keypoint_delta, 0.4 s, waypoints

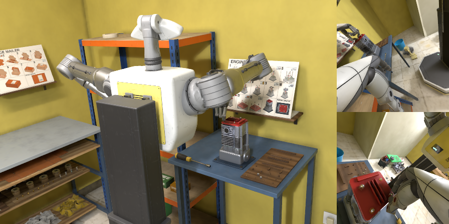R 245 577 1570, -1 100 0, -22 0 -98, 6, tips 17 35 122, 18 67 124, 7 47 80, -11 44 71. L -192 701 1605, 0 100 0, -93 0 36, 74, tips 9 10 133, 16 -112 134, 6 -47 81, -11 -43 72. Base. Camera 817, -2 31 95, 100 8 0

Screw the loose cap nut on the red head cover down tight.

R498499499484501491521501507t500499500i499500500m500500500r500500499 L500500500496500501504500498t500500500i500500500m500500500r500500500 B500500500
